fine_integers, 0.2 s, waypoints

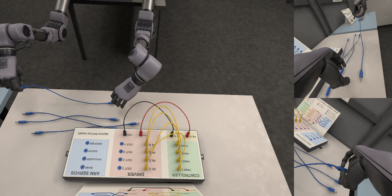R 718 -308 176, 17 10 -98, 98 11 18, 0, tips 15 34 108, 22 55 110, 5 44 68, -12 41 61, -27 39 55. L 690 95 106, -20 -22 -96, -67 74 -3, 32, tips 15 -24 125, 23 -70 125, 5 -70 125, -13 -70 122, -33 -71 109. Base. Camera 1253 194 839, -61 3 -79, -1 100 4
71827,-30798,17579,20333,23019,2887,31,1509,3412,10835,2156,5501,11011,500,4384,6831,-1151,4111,6060,-2737,3874,5498,68967,9489,10554,10245,-26781,1915,3171,1499,-2351,12465,2255,-7014,12535,500,-7031,12522,-1284,-7014,12182,-3306,-7088,10929,0,0,0

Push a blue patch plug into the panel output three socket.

72404,-27744,21812,18713,23848,3957,0,1701,4612,10337,2056,4402,10311,500,4384,6653,-1150,4111,6003,-2734,3865,5461,68960,9386,10450,10245,-26778,1919,3157,1507,-2334,12467,2278,-7039,12542,500,-7038,12519,-1284,-7019,12109,-3302,-7120,10902,-1,0,0
